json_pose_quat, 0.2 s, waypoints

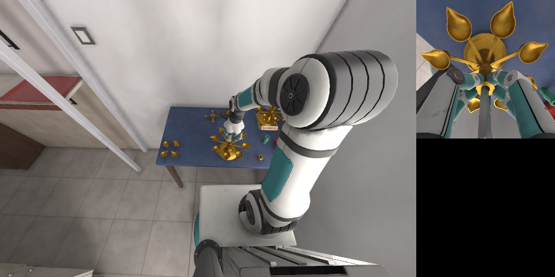R 463 45 179, 0 0 -100, -14 -99 0, 22, tips 0 -18 146, 17 -6 147, 11 15 146, -12 17 146, -19 -6 147. Base. Camera 12 186 846, 55 -1 -83, -1 -100 0
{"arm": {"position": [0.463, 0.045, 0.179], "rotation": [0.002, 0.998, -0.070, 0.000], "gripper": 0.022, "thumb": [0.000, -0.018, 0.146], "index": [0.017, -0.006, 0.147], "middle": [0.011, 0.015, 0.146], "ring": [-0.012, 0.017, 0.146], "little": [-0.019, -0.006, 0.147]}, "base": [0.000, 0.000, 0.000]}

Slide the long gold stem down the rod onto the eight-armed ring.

{"arm": {"position": [0.463, 0.045, 0.180], "rotation": [0.008, 0.998, -0.070, 0.000], "gripper": 0.024, "thumb": [0.000, -0.019, 0.146], "index": [0.018, -0.006, 0.147], "middle": [0.011, 0.016, 0.146], "ring": [-0.013, 0.018, 0.146], "little": [-0.020, -0.006, 0.147]}, "base": [0.000, -0.001, 0.000]}
